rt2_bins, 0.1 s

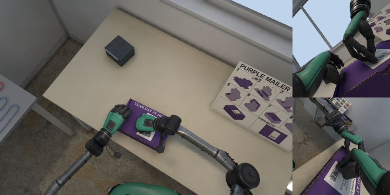R 445 62 88, 2 11 -99, 15 98 11, 0, tips 14 45 120, 24 46 124, 4 47 123, -12 50 122, -28 53 109. L 513 139 97, 67 -34 -66, -58 31 -75, 17, tips 15 -33 123, 21 -65 126, 4 -65 126, -13 -65 122, -28 -67 109. Base. Camera 192 -4 1197, 35 6 -93, 14 -99 -1

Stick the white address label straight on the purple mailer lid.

0 134 125 128 128 128 128 255 128 125 130 128 130 129 128 129 128 128 128 128 128 128 128 128 128 128 128 128 128 155 128 129 128 128 128 128 128 128 128 128 128 128 128 128 128 128 128 128
